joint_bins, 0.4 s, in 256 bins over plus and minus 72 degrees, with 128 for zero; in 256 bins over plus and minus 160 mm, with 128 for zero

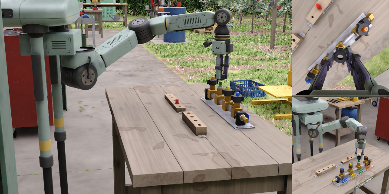R joints -47 116 93 65 65 98 -163, 819 127 158, 0 0 -100, 59 81 0, 33. Torso joints 606. Base. Camera 473 -1619 518, 1 97 -26, 100 -1 -1

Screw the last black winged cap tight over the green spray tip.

127 127 129 131 129 125 125 49 128 128 128 128
